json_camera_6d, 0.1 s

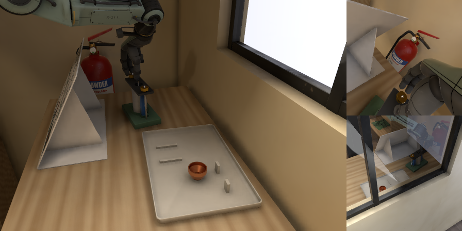R -150 -157 973, 0 87 49, -52 -42 75, 38, tips 19 28 149, 31 85 150, 8 84 150, -13 48 79. Camera 1289, 0 -87 -49
{"arm": {"position": [-0.150, -0.157, 0.973], "rotation": [-0.856, 0.251, -0.453, -0.517, -0.416, 0.748], "gripper": 0.038, "thumb": [0.019, 0.028, 0.149], "index": [0.031, 0.085, 0.150], "middle": [0.008, 0.084, 0.150], "ring": [-0.013, 0.048, 0.079]}}

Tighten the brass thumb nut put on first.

{"arm": {"position": [-0.150, -0.155, 0.974], "rotation": [-0.857, 0.251, -0.451, -0.516, -0.415, 0.749], "gripper": 0.038, "thumb": [0.019, 0.028, 0.149], "index": [0.031, 0.085, 0.150], "middle": [0.008, 0.084, 0.149], "ring": [-0.013, 0.048, 0.079]}}
